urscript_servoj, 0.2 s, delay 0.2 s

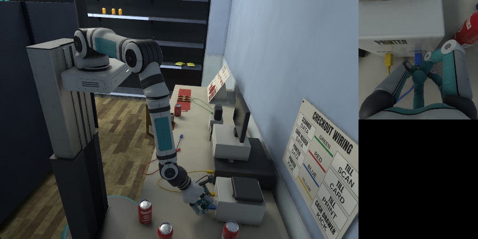R joints 39 82 83 -54 -33 164, 613 -303 38, 68 2 -74, -60 -56 -57, 17, tips 0 17 120, 19 -10 106, 4 9 134, 14 -18 88, -9 -1 134. Torso joints 981. Base. Camera 510 -938 760, -5 88 -46, 99 9 5
servoj([0.6781, 1.4382, 1.4567, -0.9469, -0.5760, 2.8672])
rq_move(227)
set_thumb([0.000, 0.017, 0.120])
set_index([0.019, -0.010, 0.106])
set_middle([0.004, 0.009, 0.134])
set_ring([0.014, -0.018, 0.088])
set_little([-0.009, -0.001, 0.134])
set_torso([0.981])
set_base([0.000, 0.000, 0.0000])

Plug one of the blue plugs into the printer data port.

servoj([0.6829, 1.4435, 1.4567, -0.9425, -0.5841, 2.8562])
rq_move(233)
set_thumb([0.000, 0.019, 0.118])
set_index([0.019, -0.010, 0.105])
set_middle([-0.004, 0.000, 0.126])
set_ring([0.013, -0.017, 0.093])
set_little([0.003, 0.004, 0.125])
set_base([0.000, 0.000, -0.0002])
